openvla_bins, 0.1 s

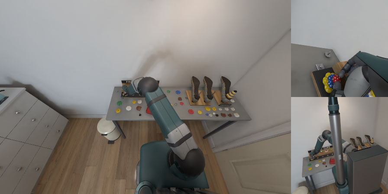R -206 -41 1006, -11 45 88, -51 -79 35, 6, tips 18 31 107, 18 61 108, 7 44 67. Base. Camera 802, 0 -61 -79

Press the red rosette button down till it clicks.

129 130 130 128 128 128 9 128 128 128 128 128 128 128 128 128 128 128 128
